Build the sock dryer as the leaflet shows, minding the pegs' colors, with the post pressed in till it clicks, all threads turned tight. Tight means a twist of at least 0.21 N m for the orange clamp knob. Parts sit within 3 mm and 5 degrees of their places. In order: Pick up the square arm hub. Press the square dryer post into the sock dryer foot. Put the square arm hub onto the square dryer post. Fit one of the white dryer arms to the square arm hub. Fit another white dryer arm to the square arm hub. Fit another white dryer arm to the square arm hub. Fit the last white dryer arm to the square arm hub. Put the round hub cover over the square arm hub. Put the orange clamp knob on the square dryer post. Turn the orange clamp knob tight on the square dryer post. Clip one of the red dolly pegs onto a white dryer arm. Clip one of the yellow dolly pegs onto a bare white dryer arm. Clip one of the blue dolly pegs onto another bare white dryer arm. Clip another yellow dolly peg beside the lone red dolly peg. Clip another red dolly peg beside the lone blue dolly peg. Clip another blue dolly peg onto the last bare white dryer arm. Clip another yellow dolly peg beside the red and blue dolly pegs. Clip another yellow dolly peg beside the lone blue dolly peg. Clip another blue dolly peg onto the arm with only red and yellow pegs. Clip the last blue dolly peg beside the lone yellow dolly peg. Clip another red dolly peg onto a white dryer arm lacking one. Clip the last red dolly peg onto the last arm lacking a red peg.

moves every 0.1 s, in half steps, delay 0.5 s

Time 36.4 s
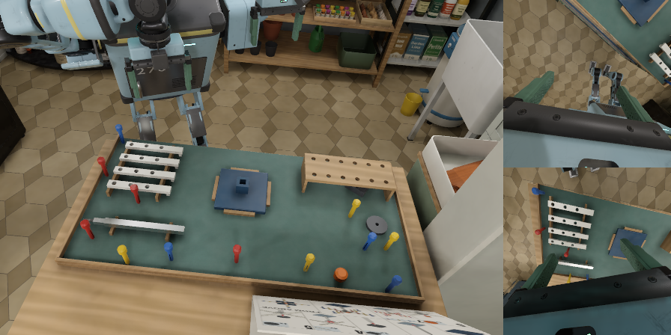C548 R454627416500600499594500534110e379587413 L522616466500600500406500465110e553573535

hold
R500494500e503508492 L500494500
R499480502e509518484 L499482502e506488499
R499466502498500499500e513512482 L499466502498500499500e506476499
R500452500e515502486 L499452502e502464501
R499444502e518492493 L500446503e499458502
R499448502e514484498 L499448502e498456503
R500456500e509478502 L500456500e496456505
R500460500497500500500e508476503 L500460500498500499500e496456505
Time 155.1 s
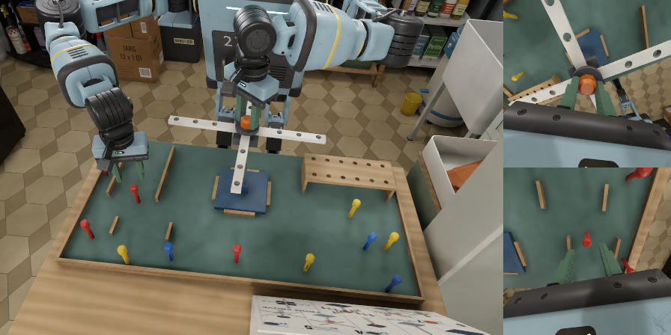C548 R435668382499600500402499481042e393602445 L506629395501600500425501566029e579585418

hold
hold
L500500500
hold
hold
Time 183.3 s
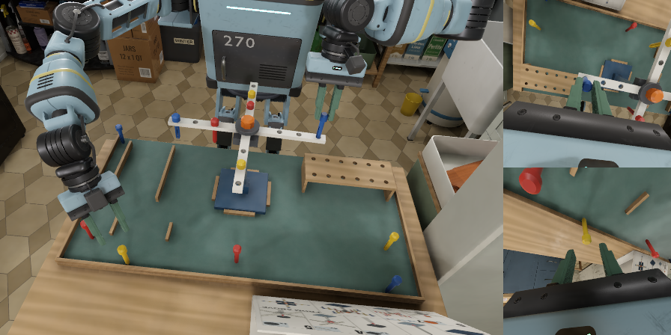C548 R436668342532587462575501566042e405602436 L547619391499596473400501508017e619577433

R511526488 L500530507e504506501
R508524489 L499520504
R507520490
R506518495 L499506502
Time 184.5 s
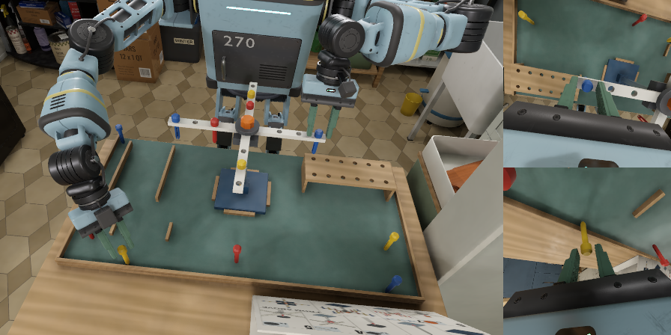C548 R440677338532587462575501566021e413609432 L547632391498596474400500509033e620583432

R517458528500490500500 L504456511
R530434547500482500500 L513444510
R539418564500476500500 L525450504500500500509
R545410574502474501500 L544482485
R548408576502472501500 L561518466500498500500
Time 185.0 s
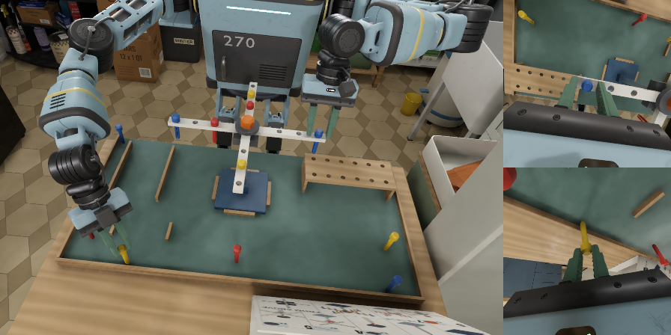C548 R440677338532587462575501566017e412609433 L547632392498597474400500509033e620582432

R548404576501470498500 L576546449e540530523
R548404576501470498500 L582558444
R547404578503470500500 L585562441
R547402578502472501500 L585564441
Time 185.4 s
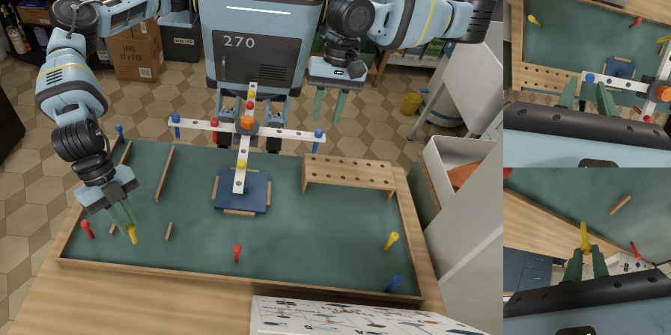C548 R445663347536587465567502574017e403598438 L550621393498596474400500509036e622579435

R548406579500470500500 L585566441
R548408579501470498500e496456522 L583568443498498499500
R547412580503470500500 L582572441
R549418582503470500500 L576576442e503526500
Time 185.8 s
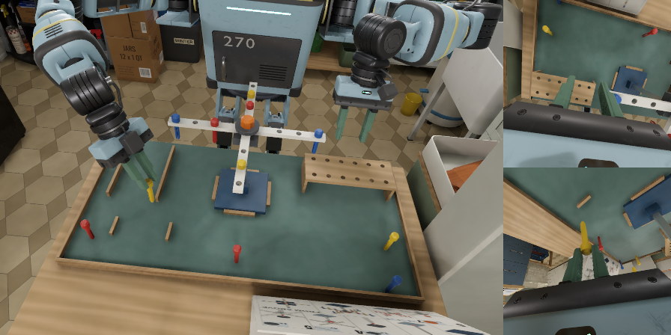C548 R456643363542587474550502587017e396587445 L565629384498597474400500508042e630585440

R545442574500472500500 L564580445
R534470558500478500500 L548580453
R521504536501486498500 L527572468
R509524514 L508550479
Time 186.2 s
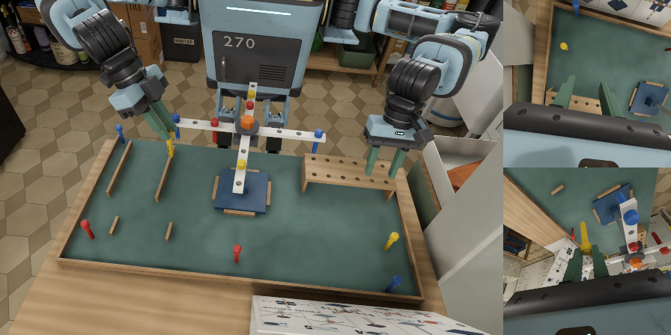C548 R466623380547587483531502595017e393578451 L584644371498597474400500508042e636593443

R502524504501498498500 L500528490
hold
hold
hold
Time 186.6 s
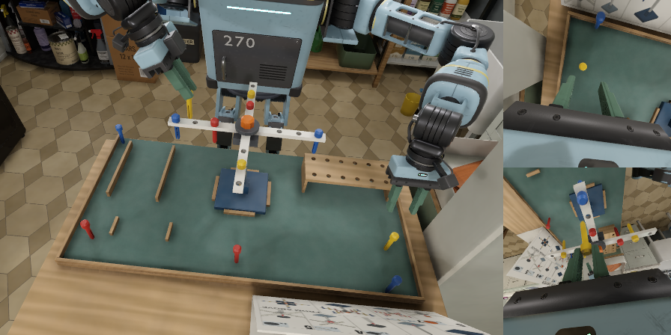C548 R475610396549587493512502599017e394572453 L598661360499597474400501507042e635600441

R500512497502500501500
R500524497503500500500
R500534497
R500538500 L500502500
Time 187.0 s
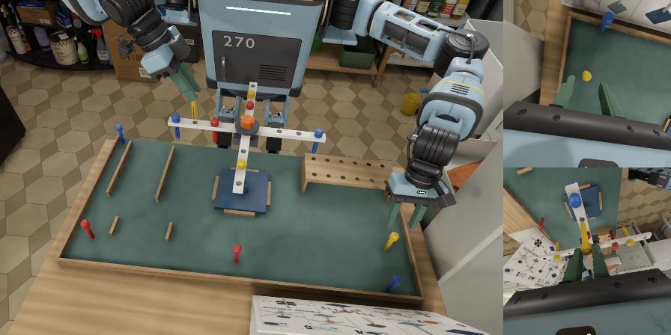C548 R476614398550587495509501600017e393573453 L599668357499597474400501507042e634603440

R500550500 L501512496
R500566500 L499526492
R500564500 L498532489
R500556500 L500530490
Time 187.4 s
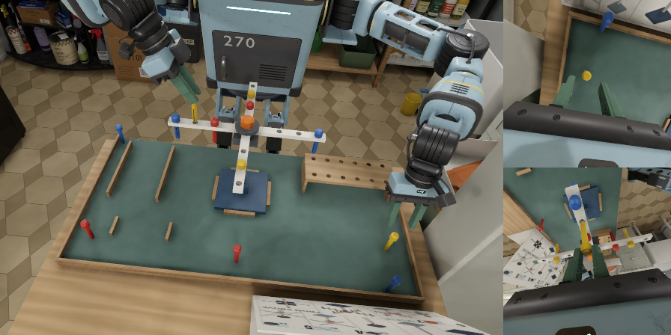C548 R476616398550587496509500600017e393574452 L599668357499596474400501507042e634603440

R500536500 L500526493
L499524494
R500506500 L499518494
R500502500500500503516 L501510496500498500467
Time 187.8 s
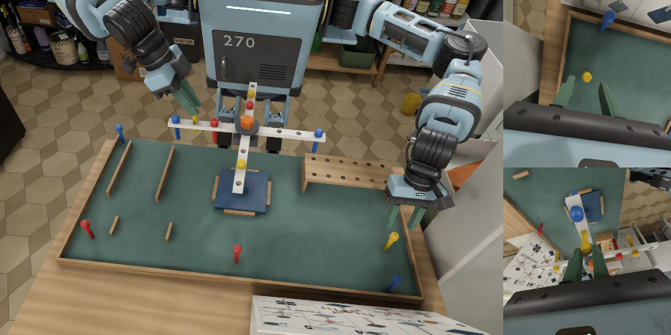C548 R476625398550586495509500600017e392578452 L599671356499597474400501507042e633604439

R500500500
hold
R500498500500500500500
R499496502 L500496500
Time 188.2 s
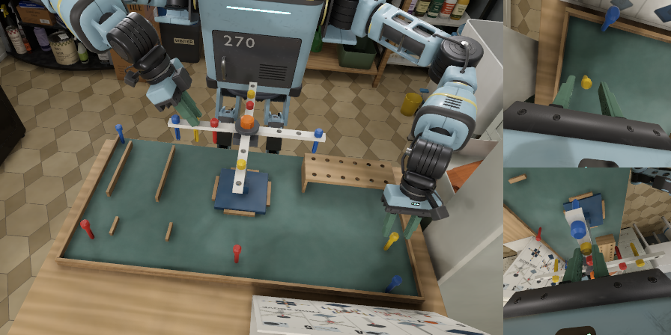C548 R476631397551586495509500600017e391581451 L599677355499597474400501507042e631607437

R489480502 L500476500
R476460502500498500500 L497450500
R456452509502490501500 L492418504
R438458519500480503509 L486394509e507452508
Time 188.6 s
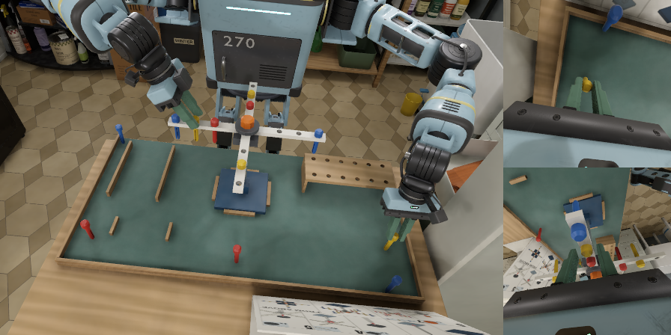C548 R476632397550587496509500600033e392581451 L599678354499597474400501507018e631607437

R428490533498464506500 L472386517e502448504
R422528547498448509500 L459388524e499452504
R419554551499438512500 L446394532
R418564553497434510500e475528524 L433404539
